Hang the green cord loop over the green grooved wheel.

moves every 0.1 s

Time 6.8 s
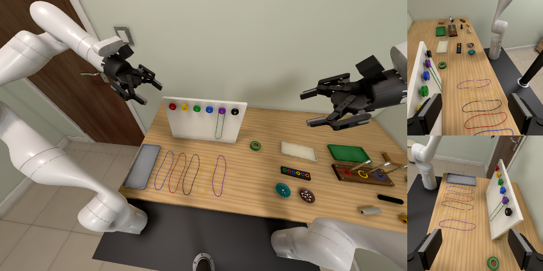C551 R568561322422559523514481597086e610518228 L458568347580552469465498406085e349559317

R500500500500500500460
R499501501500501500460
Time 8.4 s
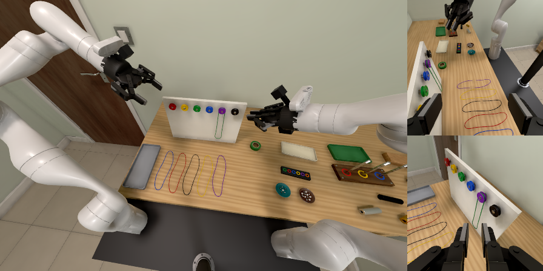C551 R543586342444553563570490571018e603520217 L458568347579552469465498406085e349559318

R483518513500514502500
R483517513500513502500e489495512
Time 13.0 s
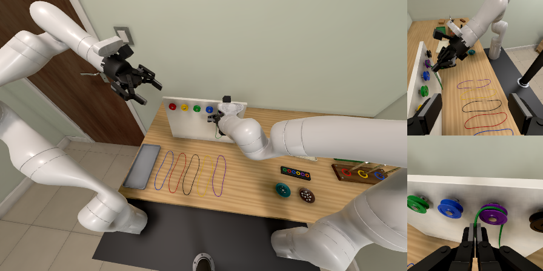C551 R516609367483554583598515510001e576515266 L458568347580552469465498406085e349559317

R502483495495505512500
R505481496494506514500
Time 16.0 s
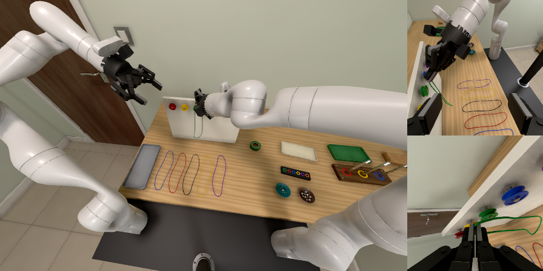C551 R494594368462557573548580463001e578514263 L458568347580552469465498406085e349559317

hold
hold
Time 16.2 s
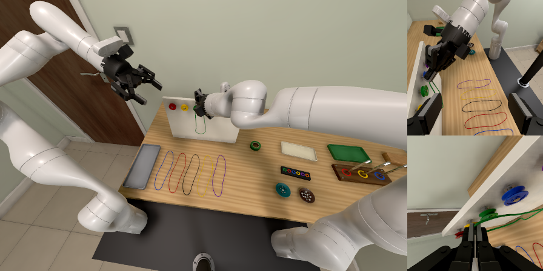C551 R494594368462557573548580463001e578514263 L458568347580552469465498406085e349559317

hold
hold
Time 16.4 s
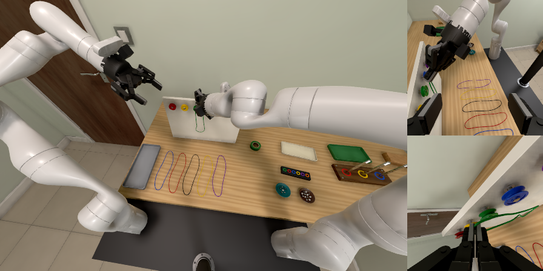C551 R494594368462557573548580463001e578514263 L458568347580552469465498406085e349559317

hold
hold
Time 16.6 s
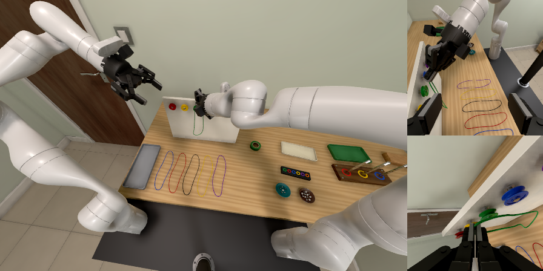C551 R494594368462557573548580463001e578514263 L458568347580552469465498406085e349559317

hold
hold
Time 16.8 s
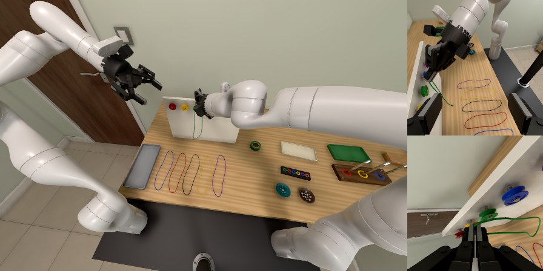C551 R494594368462557573548580463001e578514263 L458568347580552469465498406085e349559317

hold
hold
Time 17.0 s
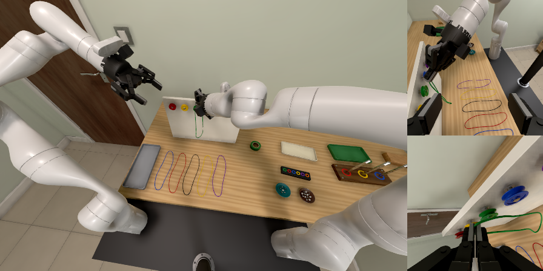C551 R494594368462557573548580463001e578514263 L458568347580552469465498406085e349559317

hold
hold
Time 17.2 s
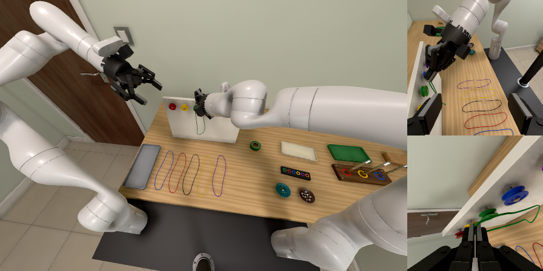C551 R494594368462557573548580463001e578514263 L458568347580552469465498406085e349559317

hold
hold
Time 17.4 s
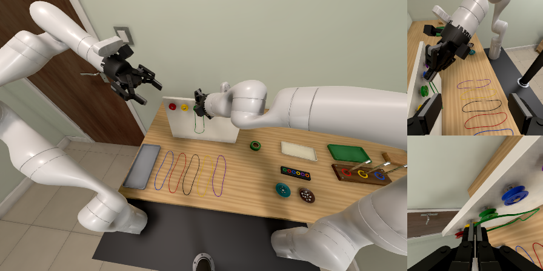C551 R494594368462557573548580463001e578514263 L458568347580552469465498406085e349559317

hold
hold
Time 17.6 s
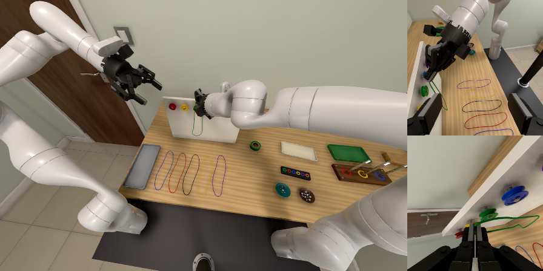C551 R494594368462557573548580463001e578514263 L458568347580552469465498406085e349559317

hold
hold
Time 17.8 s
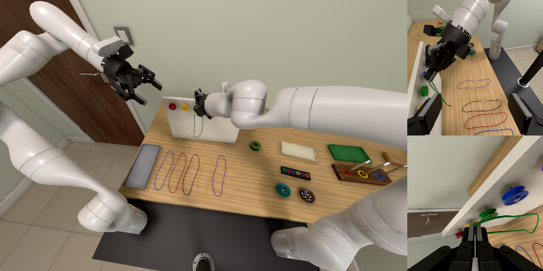C551 R494594368462557573548580463001e578514263 L458568347580552469465498406085e349559317

hold
hold
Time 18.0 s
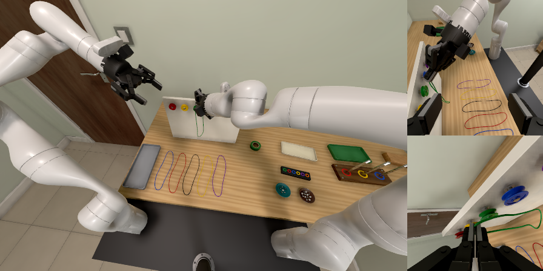C551 R494594368462557573548580463001e578514263 L458568347580552469465498406085e349559317

hold
hold
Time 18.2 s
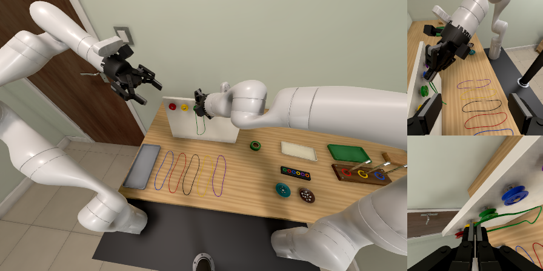C551 R494594368462557573548580463001e578514263 L458568347580552469465498406085e349559317

hold
hold
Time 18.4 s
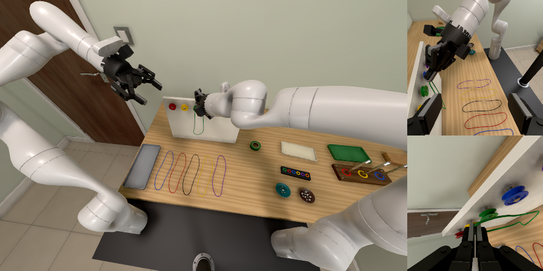C551 R494594368462557573548580463001e578514263 L458568347580552469465498406085e349559317

hold
hold
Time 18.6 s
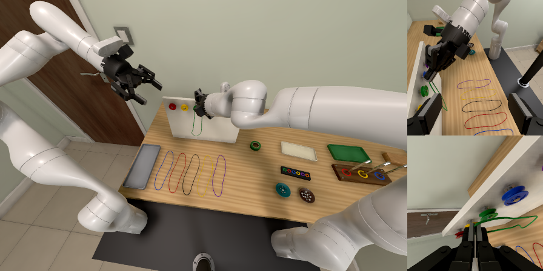C551 R494594368462557573548580463001e578514263 L458568347580552469465498406085e349559317

hold
hold
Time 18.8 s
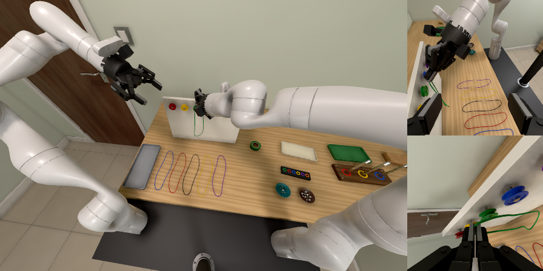C551 R494594368462557573548580463001e578514263 L458568347580552469465498406085e349559317

hold
hold
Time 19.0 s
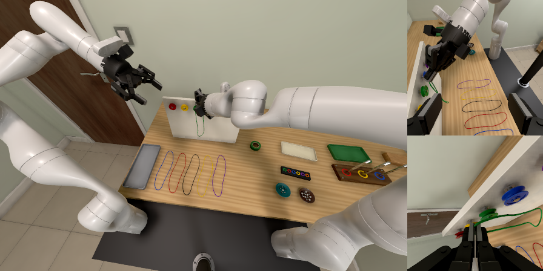C551 R494594368462557573548580463001e578514263 L458568347580552469465498406085e349559317

hold
hold
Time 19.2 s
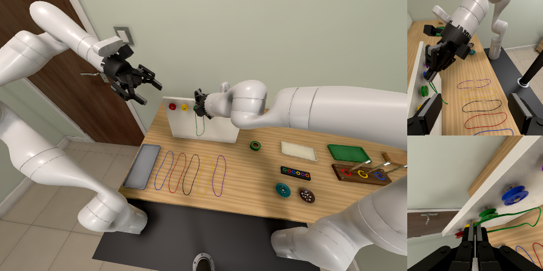C551 R494594368462557573548580463001e578514263 L458568347580552469465498406085e349559317

hold
hold
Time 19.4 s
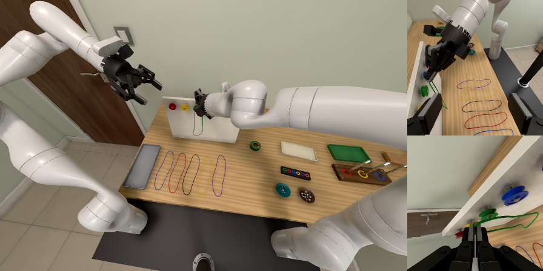C551 R494594368462557573548580463001e578514263 L458568347580552469465498406085e349559317

hold
hold
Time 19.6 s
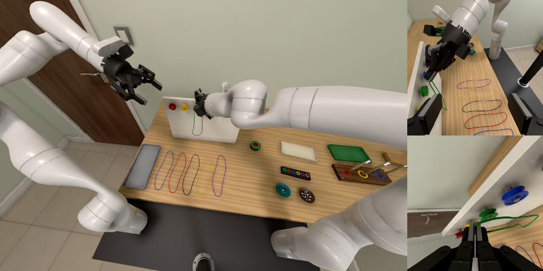C551 R494594368462557573548580463001e578514263 L458568347580552469465498406085e349559317

hold
hold
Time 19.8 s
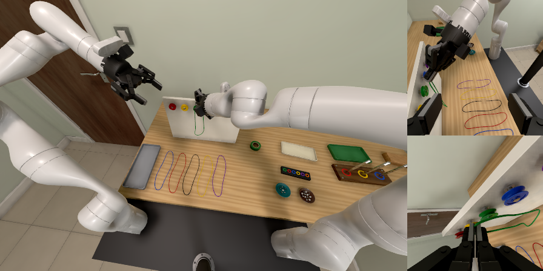C551 R494594368462557573548580463001e578514263 L458568347580552469465498406085e349559317

hold
hold
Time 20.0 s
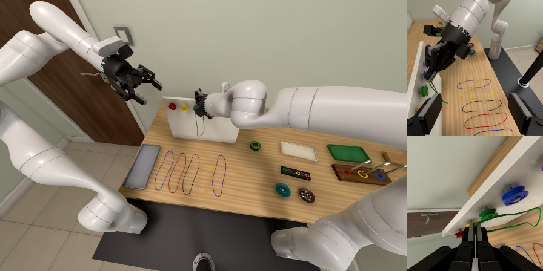C551 R494594368462557573548580463001e578514263 L458568347580552469465498406085e349559317

hold
hold
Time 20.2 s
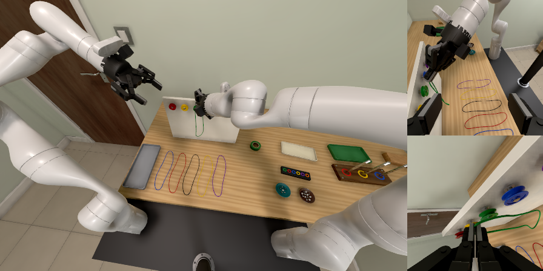C551 R494594368462557573548580463001e578514263 L458568347580552469465498406085e349559317

hold
hold
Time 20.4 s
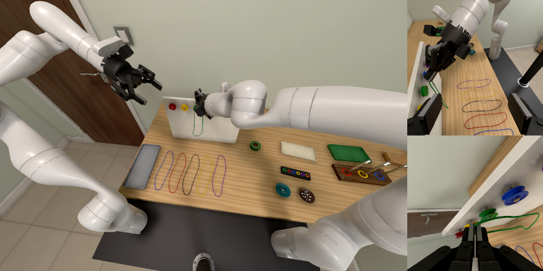C551 R494594368462557573548580463001e578514263 L458568347580552469465498406085e349559317

hold
hold
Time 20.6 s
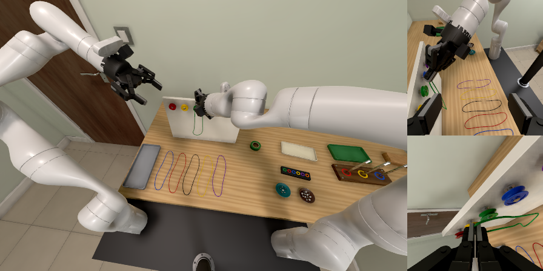C551 R494594368462557573548580463001e578514263 L458568347580552469465498406085e349559317

hold
hold
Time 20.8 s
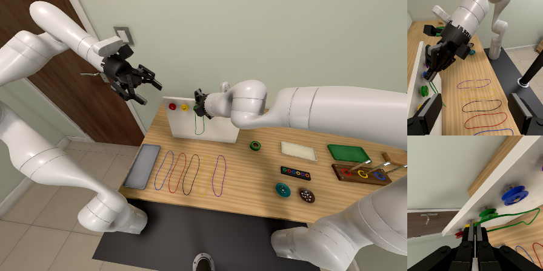C551 R494594368462557573548580463001e578514263 L458568347580552469465498406085e349559317

hold
hold
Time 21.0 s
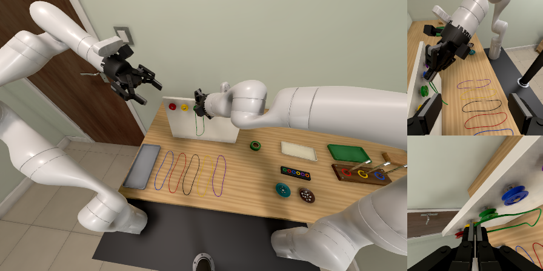C551 R494594368462557573548580463001e578514263 L458568347580552469465498406085e349559317

hold
hold
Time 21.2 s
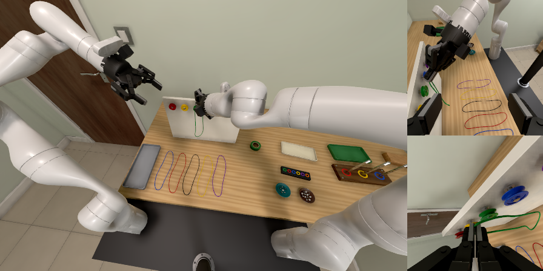C551 R494594368462557573548580463001e578514263 L458568347580552469465498406085e349559317

hold
hold
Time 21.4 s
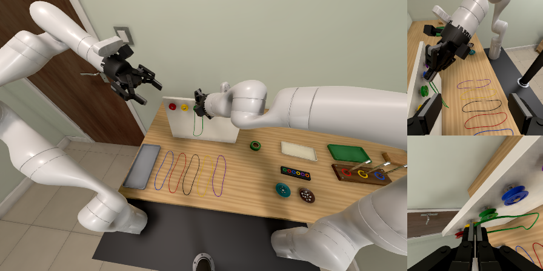C551 R494594368462557573548580463001e578514263 L458568347580552469465498406085e349559317

hold
R500499501
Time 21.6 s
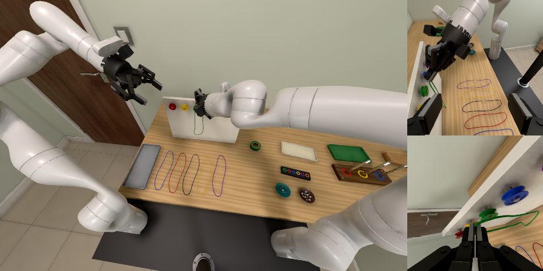C551 R494594368462557573548580463001e578514263 L458568347580552469465498406085e349559317

R500499502
R500500503
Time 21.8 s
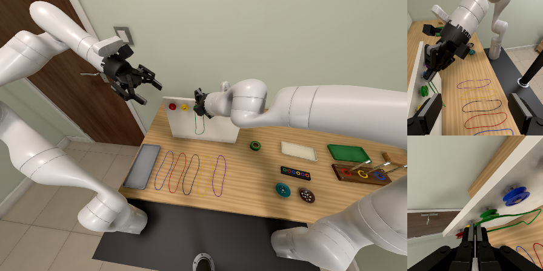C551 R494594368462557573548580463001e578514263 L458568347580552469465498406085e349559317

R500501504499500500500
R501500506
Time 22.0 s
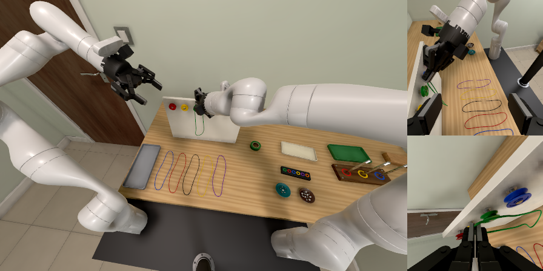C551 R494594370462557572548579462001e578514264 L458568347580552469465498406085e349559317

R501499507
R498500506
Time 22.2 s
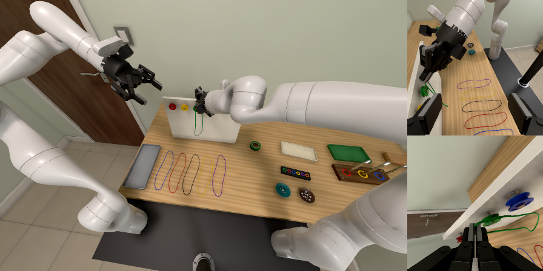C551 R494594371462558572548579462001e577514265 L458568347580552469465498406085e349559317

R495500505
R492502504
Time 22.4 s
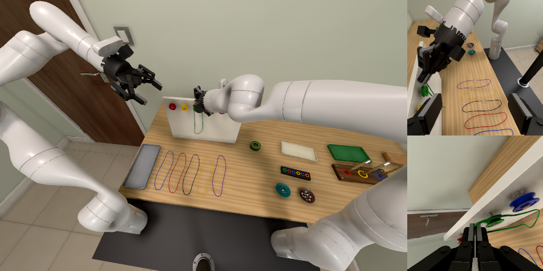C551 R493594372462558572548579462001e577515266 L458568347580552469465498406085e349559317

R489503503
R486505501
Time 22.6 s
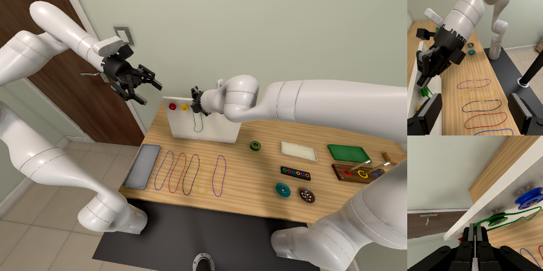C551 R490595373462558572548579462001e575515268 L458568347579552469465498406085e349559317

R485507502
R487510502501499500500
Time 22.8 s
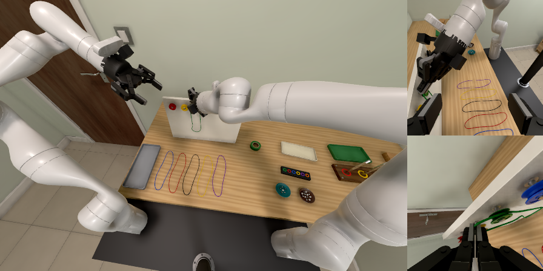C551 R486596373462558572548579462001e573516270 L458568347579552469465498406085e349559317

R490513501501498498500
R493516499502497496500
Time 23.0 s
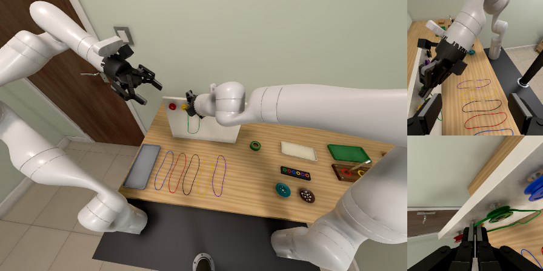C551 R485600373462558572550578464001e570517272 L458568347579552469465498406085e349559317

R495516498504495494500
R498517497505493491500
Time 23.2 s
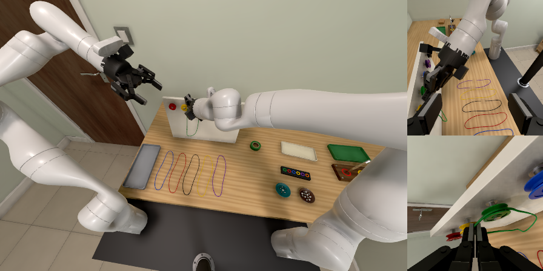C551 R484604373462558572556577469001e568517273 L458568347579552469465498406085e349559317

R500516498506491489500
R501514499507490487500
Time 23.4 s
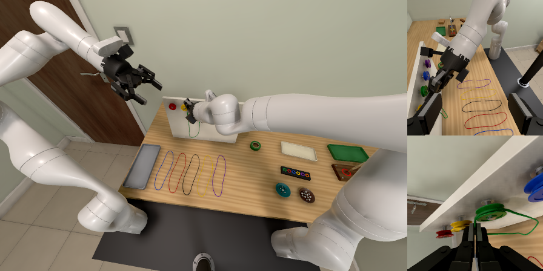C551 R484607372462558572565572477001e566518273 L458568347579552469465498406085e349559317

R502514501507490487500
R502512502507489487500
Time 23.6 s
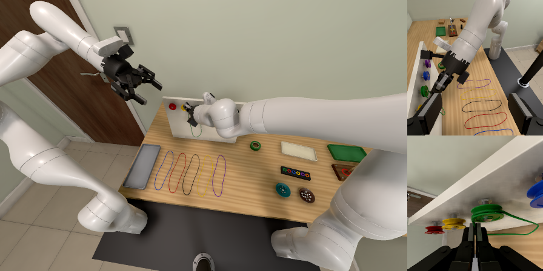C551 R484610372462558572574566486001e565518274 L458568347580552469465498406085e349559317

R503511503507489487500
R503509503506491488500
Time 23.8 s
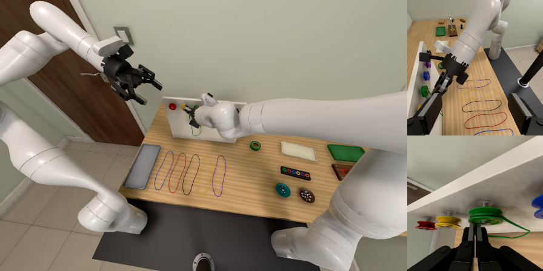C551 R485612373462558572581559496001e564518275 L458568347580552469465498406085e349559317

R503508502505492490500
R502504502504494493500
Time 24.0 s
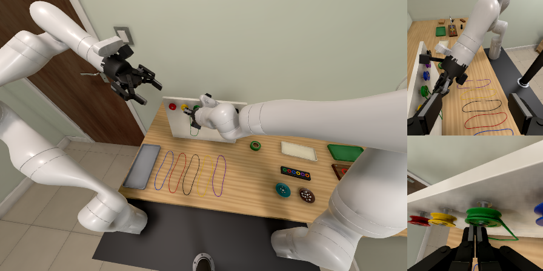C551 R485614374461558572585553503001e563519276 L458568347580552469465498406085e349559317

R502503501503497496500
R501501501
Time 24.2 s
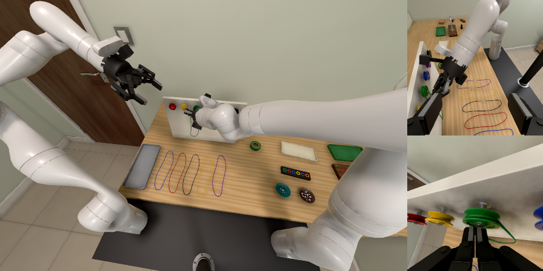C551 R486614374462557572586551506001e563519276 L458568347580552469465498406085e349559317

hold
R500500500500500500500
